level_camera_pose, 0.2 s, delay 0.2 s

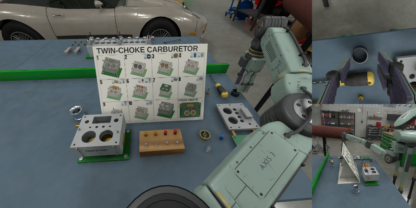R 404 389 522, 2 100 -1, -6 -1 -100, 52. Base. Head 13 45. Camera 1318, 0 70 71, 100 0 0
R601597380502600499494499400052 B500500500 E500500

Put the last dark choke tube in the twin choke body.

R601600383500600500494500400052
